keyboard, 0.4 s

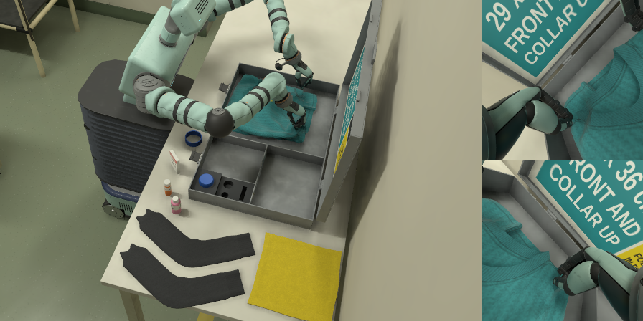R 277 1365 1252, 0 100 0, 97 0 -26, 0, tips 14 37 102, 17 48 105, 4 46 104. L 320 1364 1454, 0 100 -1, -97 0 25, 0, tips 12 -34 104, 19 -41 105, 4 -41 105. Base. Camera 1426, 5 79 62, 100 -6 0

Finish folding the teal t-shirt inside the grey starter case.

L> a5 q3 z12 thumb 0 10 1 index 0 -10 1 middle 0 -9 0
